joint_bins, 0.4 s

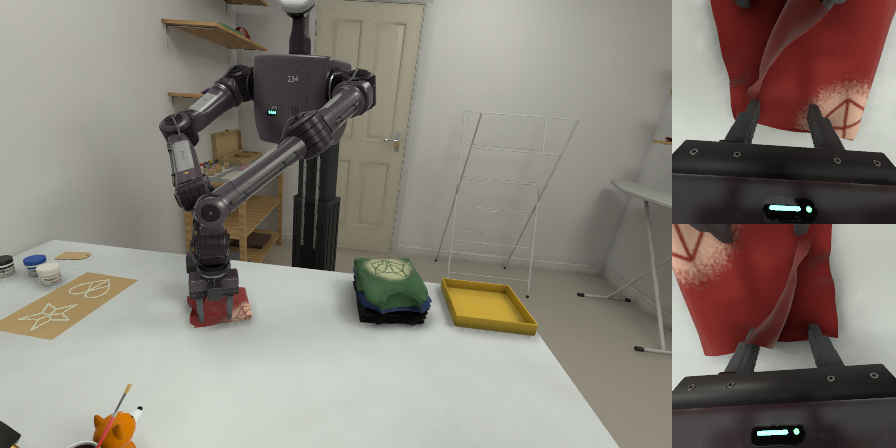R joints 59 7 -98 60 -57 -21 90, 479 5 16, 8 7 -99, 73 -68 1, 55. L joints 70 4 -121 41 -52 14 3, 543 89 15, -5 -7 -100, -73 68 -1, 55. Torso joints 826. Base. Camera 1079 661 548, -85 -40 -34, -45 89 7

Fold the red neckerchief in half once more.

129 129 129 126 128 131 125 153 125 117 124 110 125 138 125 153 128 128 128 128
